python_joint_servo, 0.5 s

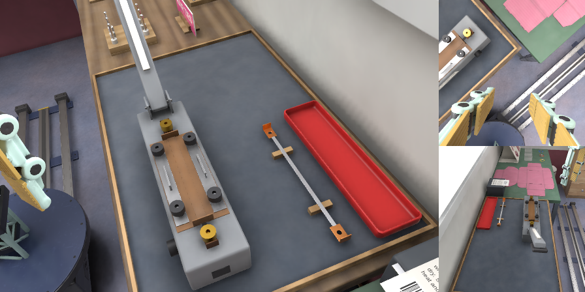R joints 56 31 117 -1 33 -5, 402 -548 1001, -1 0 -100, -77 -64 1, 64. Torso joints 150. Camera 562 -781 1245, 16 67 -72, 94 -34 -11
arm.servo_j([0.970, 0.541, 2.034, -0.014, 0.572, -0.079])
arm.gripper.move(0.064)
torso.move(0.150)

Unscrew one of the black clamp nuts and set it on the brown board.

arm.servo_j([0.884, 0.562, 2.007, 0.004, 0.576, 0.734])
arm.gripper.move(0.008)
